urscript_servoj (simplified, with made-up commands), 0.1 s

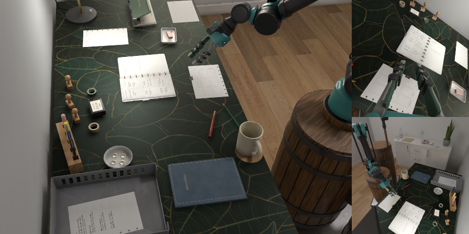R joints -28 14 135 23 56 -55, 733 330 148, 35 54 -76, 93 -30 21, 30. Camera -154 1241 1109, 51 -47 -72, -66 -75 3
servoj([-0.4891, 0.2492, 2.3517, 0.3935, 0.9692, -0.9659])
rq_move(190)

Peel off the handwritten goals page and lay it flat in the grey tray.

servoj([-0.4754, 0.3430, 2.4393, 0.4616, 0.9363, -0.8734])
